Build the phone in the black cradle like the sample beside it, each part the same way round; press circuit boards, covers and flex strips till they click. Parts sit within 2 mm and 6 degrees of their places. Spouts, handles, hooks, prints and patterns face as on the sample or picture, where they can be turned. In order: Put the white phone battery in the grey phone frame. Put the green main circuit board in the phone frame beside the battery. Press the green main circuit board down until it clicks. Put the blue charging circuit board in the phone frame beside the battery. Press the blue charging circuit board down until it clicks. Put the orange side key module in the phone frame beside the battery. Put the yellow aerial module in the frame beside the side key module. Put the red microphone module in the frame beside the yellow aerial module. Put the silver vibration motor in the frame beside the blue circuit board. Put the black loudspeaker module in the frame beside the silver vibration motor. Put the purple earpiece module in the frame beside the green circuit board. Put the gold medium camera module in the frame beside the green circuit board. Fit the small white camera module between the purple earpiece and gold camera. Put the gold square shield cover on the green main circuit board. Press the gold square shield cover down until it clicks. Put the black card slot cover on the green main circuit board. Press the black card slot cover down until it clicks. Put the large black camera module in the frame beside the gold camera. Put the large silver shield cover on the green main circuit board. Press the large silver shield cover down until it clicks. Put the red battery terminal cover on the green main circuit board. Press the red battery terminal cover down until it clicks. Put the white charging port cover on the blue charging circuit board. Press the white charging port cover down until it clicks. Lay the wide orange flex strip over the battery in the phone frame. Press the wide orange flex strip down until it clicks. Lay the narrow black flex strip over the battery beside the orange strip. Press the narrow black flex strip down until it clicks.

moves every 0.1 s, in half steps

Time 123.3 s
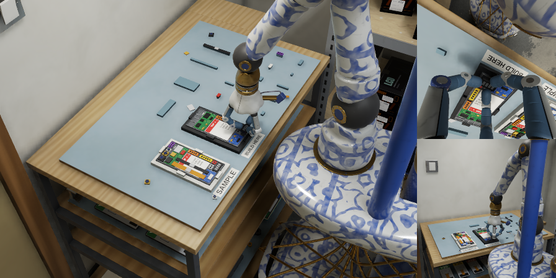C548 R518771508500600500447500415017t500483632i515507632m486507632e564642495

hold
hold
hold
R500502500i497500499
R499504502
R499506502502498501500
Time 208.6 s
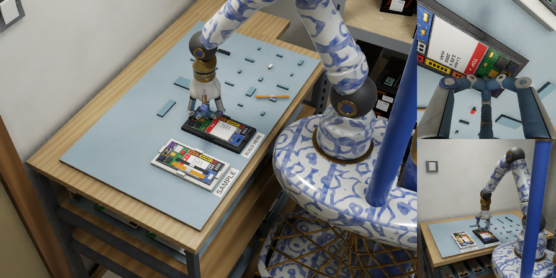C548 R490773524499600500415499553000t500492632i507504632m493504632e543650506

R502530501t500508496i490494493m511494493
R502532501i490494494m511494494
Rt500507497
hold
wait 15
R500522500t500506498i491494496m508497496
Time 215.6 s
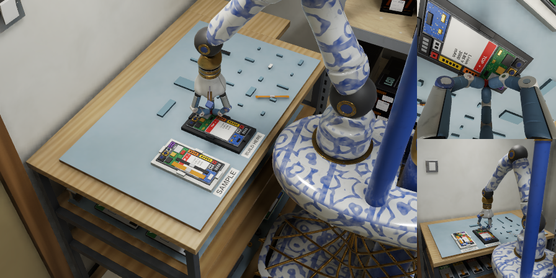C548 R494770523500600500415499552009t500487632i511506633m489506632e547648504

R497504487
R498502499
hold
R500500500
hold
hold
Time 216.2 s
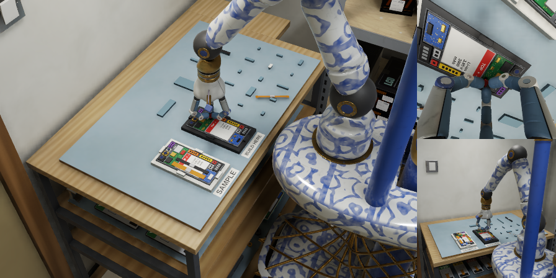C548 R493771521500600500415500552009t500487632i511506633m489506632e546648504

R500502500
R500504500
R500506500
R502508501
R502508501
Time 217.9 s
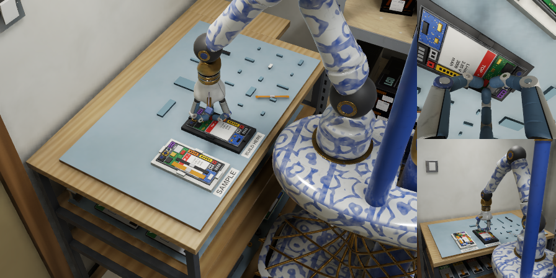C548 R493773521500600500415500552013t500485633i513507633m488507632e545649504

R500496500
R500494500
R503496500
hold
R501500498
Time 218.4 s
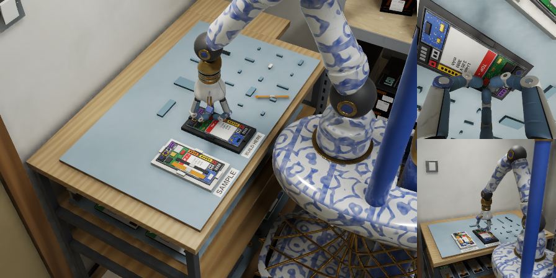C548 R494772521499600500415500552015t500485632i513508633m487508633e546649504

hold
hold
hold
Rt500505500i495497500m504498500
R500502500
Rt500505500m504498500
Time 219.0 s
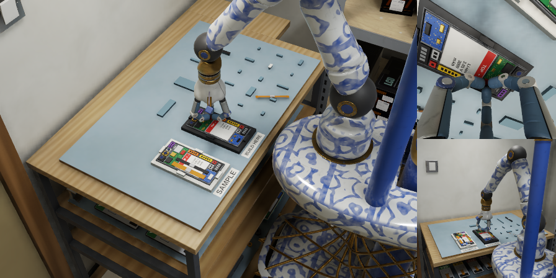C548 R494772521500600500415500552007t500489633i510506633m490506633e546649504

R500502500t500505500i495497500m504497500
R500506500t500504500i495497500m504497500
R500510500t500505500i495497500m504497500
R502516501t500501499i498499499m502499499
R502522501t500504497i494496496m505497496
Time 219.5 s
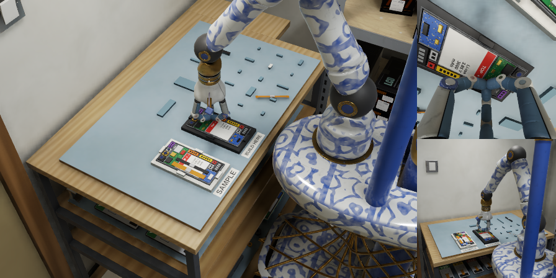C548 R493773521499600500415499552000t500492632i507504632m493504632e545649504

R502528501t500507495i491494493m509495493
R502530501t500508496i490494493
R502530501i490494494m510495494
hold
Rm508495496
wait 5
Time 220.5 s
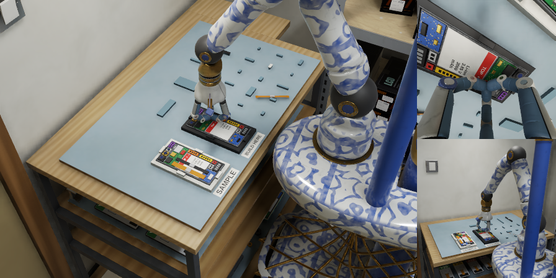C548 R493774521499600500415499552000t500493630i506505630m494503630e545649504

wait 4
R500520503t500506498i491494496m507496496
R500512503t500499500i498497499m501499499
R500502503t500490502i508503502m491505502
R502492501t500484502i514507502m486508502
R502484501t500485503i515509503m487508503
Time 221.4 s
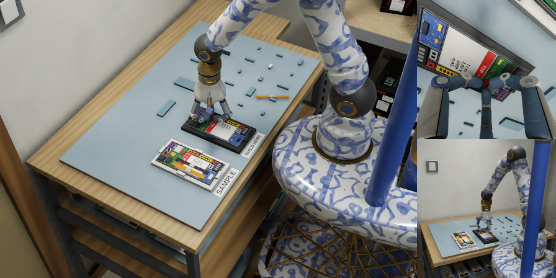C548 R494772521499600500415500552020t500481632i515509632m485508631e545649504

R500484500i510506501
R502486504500504500500t500498500i503502500
R510486510500510500500
R526490531500524500500
R543498552500540500500
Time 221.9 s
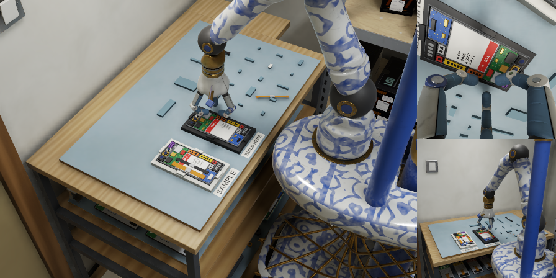C548 R497769525499600500422499562031t500476632i521512632m480512633e549647504

R557502572500556500500
R570500585501564498500
R575500589501568498500
R574500590500570500500
R572500592500570500500
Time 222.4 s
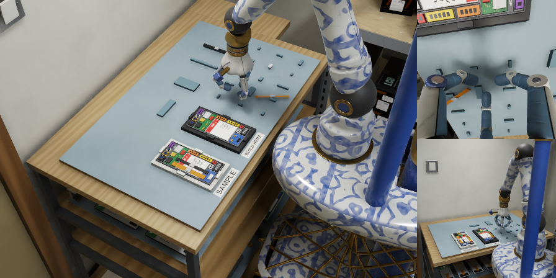C548 R515769548499600500470500595031t500476632i521512632m480512633e554646508

R575500592501572498500
R574500590501570498500
R574500590501570498500
R572502589500568500500
R567504582500562500500
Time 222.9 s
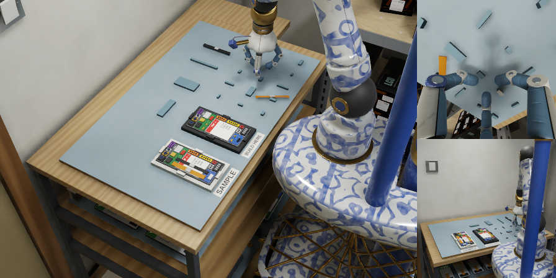C548 R534769571499600500532501595031t500476632i521512632m480512633e556648517

R554508567501550498500e503514538
R538514546501536498500
R521514525503520500500
R508512509
hold
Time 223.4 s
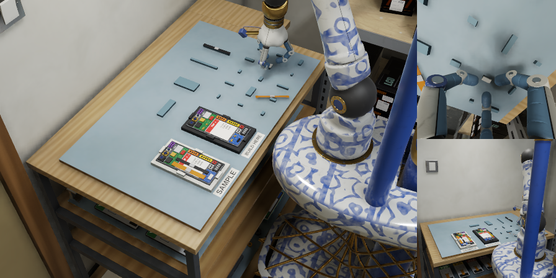C548 R541772580500600501553500585031t500476632i521512632m480512633e556651524

R498504499
hold
R500500500
Rt500503500i498499500m502499500
R500502500t500509500i493496500m507496500
R500506500t500512500i490494500m510494500
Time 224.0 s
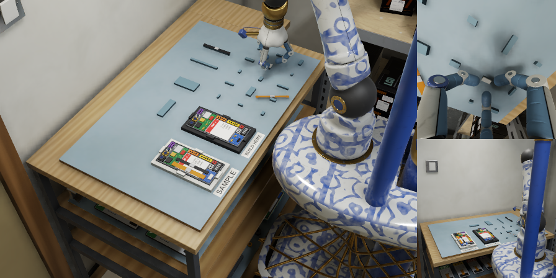C548 R541773580500600501553499585026t500480632i519511632m482510633e556651524

R500512500t500500499i499499499m502499499
R501514498498500499500t500499500i499499499m501499499
R501512498t500502500i496498500m503498500
R500510500t500503501i497498501
Rt500504500i496498500
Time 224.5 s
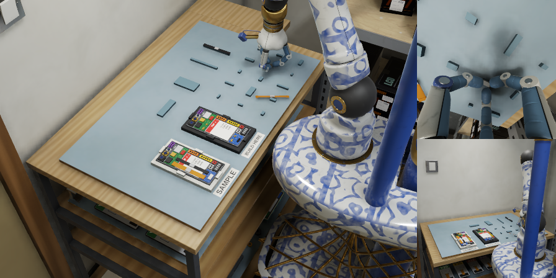C548 R542776579500600500553500585012t500486633i512507632m488506633e554653526

Rt500501499i499499499m501499499
Rt500501499m501500499
hold
hold
hold
hold
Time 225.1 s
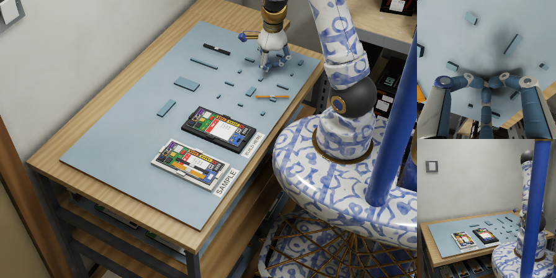C548 R542776580500600500553500585010t500487632i512506632m489506632e554653526

R500498500
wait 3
Ri498500499m502499499
R500498500t500501500i498499499
R500496500
R500494500
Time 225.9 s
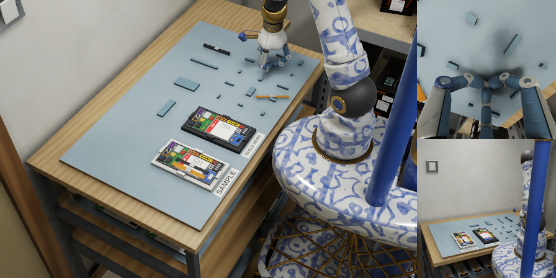C548 R541775580500600500553500585010t500487632i512506632m489506633e554653526

R500490500
R500484500
R499478494
R496474486t500501499
R488480464
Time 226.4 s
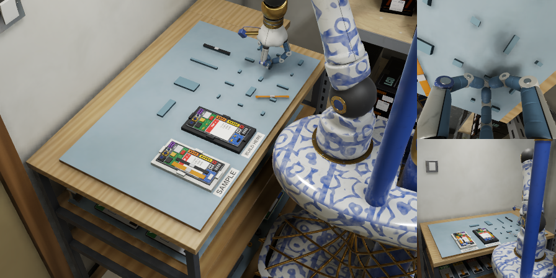C548 R541771578500600500553500585010t500487632i512506632m489506633e556650522

R478490438
R468496415
R462498400
R462500395
R461500392
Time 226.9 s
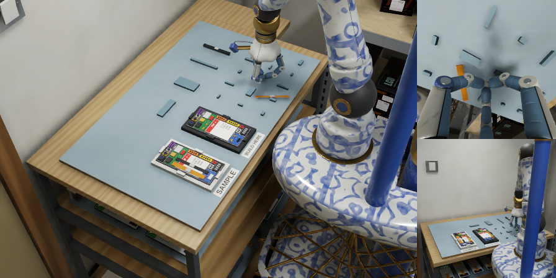C548 R533770556500600501553499585010t500487632i512506632m489506633e558645509

R463500393
R461500392
R461500392
R460500393
R460500393
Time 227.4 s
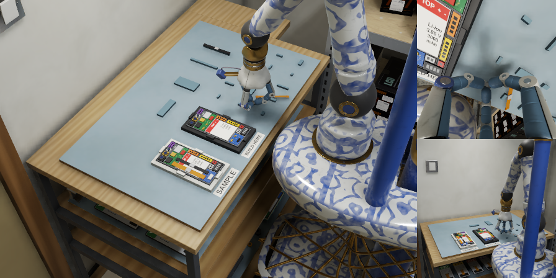C548 R523770528500600501553499585010t500487632i512506632m489506633e562642498

R460500393
R462498397
R464500401
R472502421
R478504444
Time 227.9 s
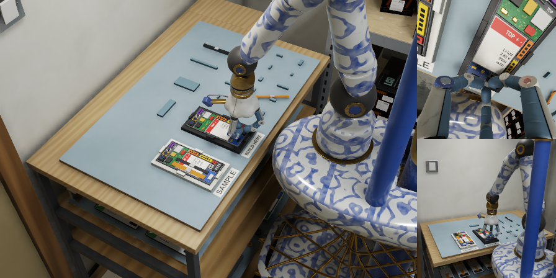C548 R514770503500600501552499585010t500487632i512506632m489506633e561642491

R489506473
R496506489
R498504499500502500500
hold
hold
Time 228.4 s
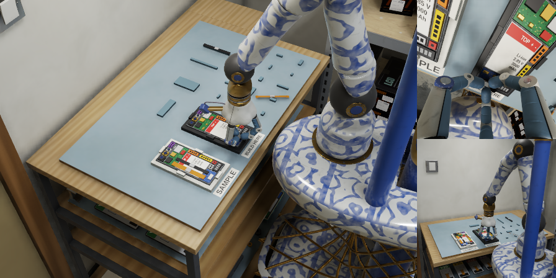C548 R512771499500600501553499585010t500487632i512506632m489506633e559642490

hold
R500500500
R500504500
R500506500
R500508500500498500500
R500506500
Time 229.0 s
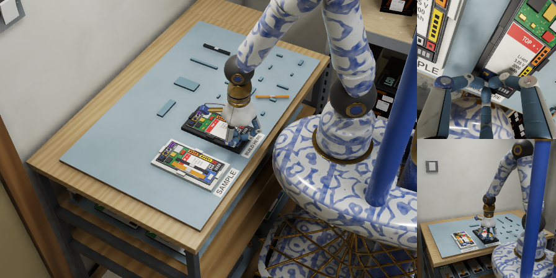C548 R512773499500600501553499585010t500487632i512506632m489506633e558642490

R500506500
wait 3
R500498500
hold
R502498501
R503498503
